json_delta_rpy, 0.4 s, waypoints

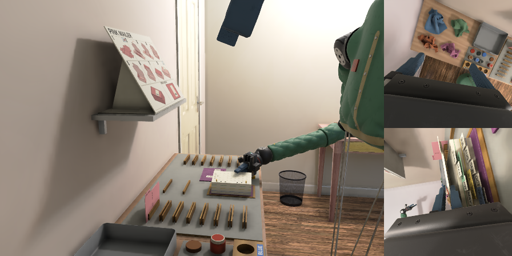R 518 -290 83, 65 74 -18, -2 -22 -98, 13. L 586 762 604, 36 2 -93, 4 -100 0, 110. Base. Camera 599 1050 573, 9 -97 -21, -100 -9 -1

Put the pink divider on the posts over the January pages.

{"right": {"position": {"x": -18.9, "y": -62.9, "z": 6.5}}}
